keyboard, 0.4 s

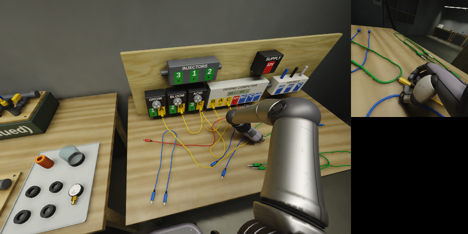R 403 601 409, 43 83 35, 63 0 -78, 8, tips 14 25 90, 15 54 92, 6 37 62, -8 34 56. Base. Head -12 48. Camera 601, 0 74 67, 100 0 0

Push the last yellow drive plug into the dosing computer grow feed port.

> x7 thumb 0 2 0 index 1 -6 0
